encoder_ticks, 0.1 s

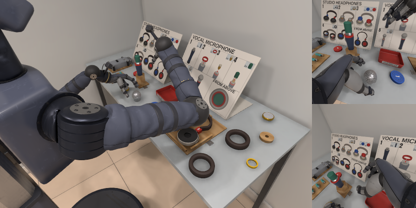R joints 67 25 -56 91 -130 61 -103, 659 3 208, 8 66 -74, 99 -12 0, 29, tips 15 16 124, 15 78 126, 6 44 74, -10 40 66, -22 39 60. L joints 18 29 -25 120 30 -68 63, 528 100 63, 12 -61 -79, -98 -19 0, 84, tips 15 3 125, 23 -95 126, 6 -96 126, -10 -40 66, -21 -39 60. Torso joints 642. Base. Camera -62 -545 637, 60 50 -62, 58 -81 -9
2811,2336,1406,3079,565,2747,881,29,15,16,124,15,78,126,6,44,74,-10,40,66,-22,39,60,2256,2382,1762,3408,2385,1269,2769,84,15,3,125,23,-95,126,6,-96,126,-10,-40,66,-21,-39,60,642,0,0,2048

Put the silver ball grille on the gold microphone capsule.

2811,2336,1406,3079,564,2746,881,29,16,16,124,15,78,126,6,44,74,-10,40,66,-22,39,59,2249,2365,1730,3380,2348,1301,2778,79,15,1,125,24,-93,126,6,-94,126,-10,-40,66,-21,-39,60,643,0,0,2048
